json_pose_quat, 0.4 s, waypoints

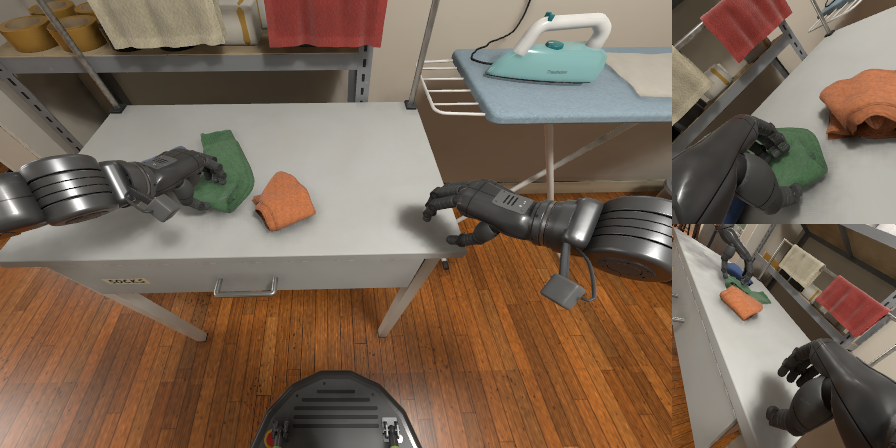R 409 -184 878, 28 27 -92, 65 65 39, 40, tips 15 19 125, 21 74 125, 4 75 125, -13 75 122, -27 77 109. L 507 248 858, 26 -10 -96, -90 34 -28, 44, tips 15 -17 124, 21 -77 125, 4 -76 125, -13 -75 122, -28 -77 109. Base. Head 0 46. Camera 151 0 1254, 57 0 -82, 0 -100 0
{"right": {"position": [0.409, -0.184, 0.878], "rotation": [0.077, 0.373, 0.906, 0.183], "gripper": 0.040, "thumb": [0.015, 0.019, 0.125], "index": [0.021, 0.074, 0.125], "middle": [0.004, 0.075, 0.125], "ring": [-0.013, 0.075, 0.122], "little": [-0.027, 0.077, 0.109]}, "left": {"position": [0.507, 0.248, 0.858], "rotation": [0.080, -0.562, 0.815, -0.116], "gripper": 0.044, "thumb": [0.015, -0.017, 0.124], "index": [0.021, -0.077, 0.125], "middle": [0.004, -0.076, 0.125], "ring": [-0.013, -0.075, 0.122], "little": [-0.028, -0.077, 0.109]}, "base": [0.000, 0.000, 0.000], "head": [-0.001, 0.797]}

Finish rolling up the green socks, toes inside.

{"right": {"position": [0.410, -0.185, 0.878], "rotation": [0.077, 0.373, 0.906, 0.185], "thumb": [0.015, 0.020, 0.124], "index": [0.021, 0.075, 0.125], "ring": [-0.012, 0.075, 0.121]}, "left": {"position": [0.516, 0.244, 0.872], "rotation": [0.045, -0.566, 0.821, -0.065], "gripper": 0.042, "thumb": [0.015, -0.018, 0.124], "index": [0.021, -0.076, 0.125], "middle": [0.004, -0.075, 0.125], "ring": [-0.013, -0.076, 0.122]}}
